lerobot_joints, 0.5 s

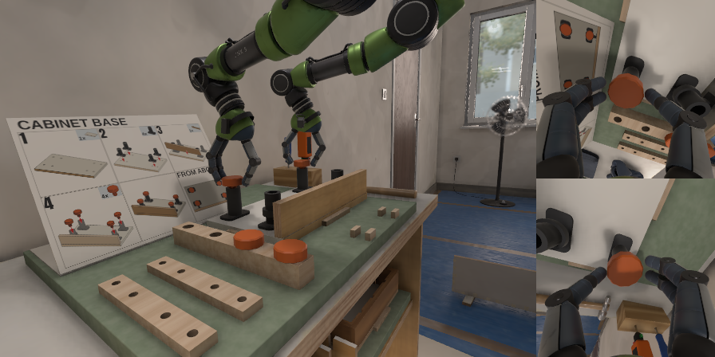R joints -9 44 38 -10 -111 -19, 666 -144 960, 13 7 -99, 89 44 15, 53, tips 0 -35 145, 12 34 146, -12 35 147. L joints -6 44 38 9 -112 19, 665 147 960, 14 4 -99, -97 -20 -15, 53, tips 0 36 145, 12 -35 146, -12 -35 147. Torso joints 782. Base. Camera 168 610 1077, 63 -75 -18, -77 -64 -6
{"right_j1.pos": -8.6, "right_j2.pos": 44.0, "right_j3.pos": 37.7, "right_j4.pos": -9.8, "right_j5.pos": -111.4, "right_j6.pos": -18.7, "right_grip.pos": 42, "right_thumb_x.pos": 0.0, "right_thumb_y.pos": -35.5, "right_thumb_z.pos": 145.1, "right_index_x.pos": 11.5, "right_index_y.pos": 34.3, "right_index_z.pos": 146.3, "right_middle_x.pos": -11.5, "right_middle_y.pos": 34.9, "right_middle_z.pos": 146.6, "left_j1.pos": -6.3, "left_j2.pos": 43.7, "left_j3.pos": 38.4, "left_j4.pos": 9.5, "left_j5.pos": -111.8, "left_j6.pos": 19.1, "left_grip.pos": 42, "left_thumb_x.pos": 0.0, "left_thumb_y.pos": 35.7, "left_thumb_z.pos": 144.9, "left_index_x.pos": 11.5, "left_index_y.pos": -34.5, "left_index_z.pos": 146.5, "left_middle_x.pos": -11.5, "left_middle_y.pos": -34.5, "left_middle_z.pos": 146.6, "t1.pos": 781.9, "forward.pos": 0.0, "left.pos": 0.0, "turn_left.pos": 0.0}

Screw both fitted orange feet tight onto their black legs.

{"right_j1.pos": -11.2, "right_j2.pos": 35.2, "right_j3.pos": 53.4, "right_j4.pos": -31.8, "right_j5.pos": -91.6, "right_j6.pos": -84.4, "right_grip.pos": 42, "right_thumb_x.pos": 0.0, "right_thumb_y.pos": -35.4, "right_thumb_z.pos": 145.1, "right_index_x.pos": 11.5, "right_index_y.pos": 34.6, "right_index_z.pos": 146.3, "right_middle_x.pos": -11.5, "right_middle_y.pos": 35.2, "right_middle_z.pos": 146.6, "left_j1.pos": -3.7, "left_j2.pos": 35.2, "left_j3.pos": 53.6, "left_j4.pos": 31.6, "left_j5.pos": -91.9, "left_j6.pos": 84.4, "left_grip.pos": 42, "left_thumb_x.pos": 0.0, "left_thumb_y.pos": 35.9, "left_thumb_z.pos": 144.9, "left_index_x.pos": 11.5, "left_index_y.pos": -34.9, "left_index_z.pos": 146.5, "left_middle_x.pos": -11.5, "left_middle_y.pos": -34.9, "left_middle_z.pos": 146.6, "t1.pos": 781.9, "forward.pos": 0.1, "left.pos": -0.1, "turn_left.pos": 0.0}
